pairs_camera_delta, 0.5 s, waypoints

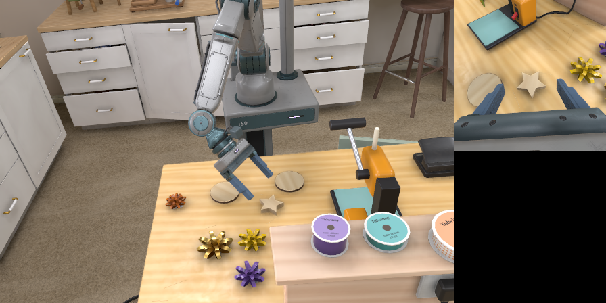R 85 88 1083, 68 74 2, -57 54 -62, 90. Camera 801, -10 -79 -60

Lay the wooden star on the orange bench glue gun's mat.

position x=+26 y=+49 z=+19 rotation rx=-0.3 ry=+0.2 rz=+0.6
